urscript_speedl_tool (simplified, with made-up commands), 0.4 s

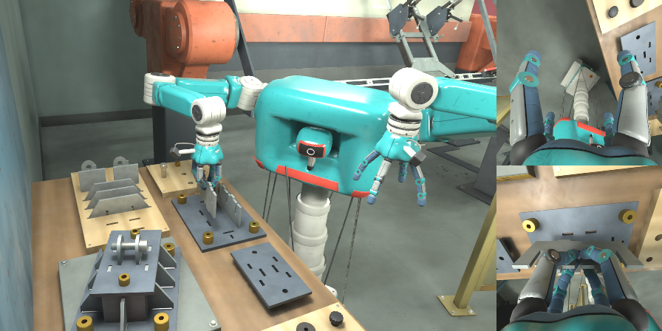R -81 516 953, 0 100 0, 39 0 92, 5, tips 0 -10 123, 10 0 122, 0 9 123, -9 0 122. L 322 374 725, 0 100 0, -68 0 -73, 126, tips 0 73 123, 73 0 123, 0 -73 123, -73 0 123. Base. Camera 616, 3 43 90, 100 -7 0

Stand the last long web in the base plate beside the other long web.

right: speedl(in_tool([0.000, 0.000, 0.072, -0.01, 0.00, -0.19]), a=5)
right: rq_move(255)
right: set_thumb([0.000, 0.000, 0.000])
right: set_index([0.000, 0.000, 0.000])
right: set_middle([0.000, 0.000, 0.000])
right: set_ring([0.000, 0.000, 0.000])
left: speedl(in_tool([0.000, 0.000, 0.000, 0.00, 0.00, 0.00]), a=5)
left: rq_move(0)
left: set_thumb([0.000, 0.000, 0.000])
left: set_index([0.000, 0.000, 0.000])
left: set_middle([0.000, 0.000, 0.000])
left: set_ring([0.000, 0.000, 0.000])
set_base([0.000, 0.000, 0.000])
